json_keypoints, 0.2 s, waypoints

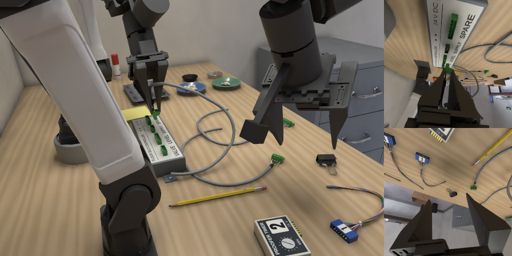R 337 -316 878, 44 11 -89, -59 78 -19, 75. L 168 -37 852, 1 -60 -80, 100 -1 2, 14. Camera 59 -631 1103, 27 85 -45, 94 -33 -5
{"right": {"points": [284.4, -328.7, 985.4, 365.1, -352.8, 887.7, 309.2, -278.3, 869.2]}, "left": {"points": [166.6, 34.8, 948.4, 185.2, -37.0, 852.6, 151.4, -36.8, 851.8]}}

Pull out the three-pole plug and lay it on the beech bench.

{"left": {"points": [170.4, 24.7, 980.5, 188.9, -60.0, 896.5, 165.2, -59.9, 894.6]}}
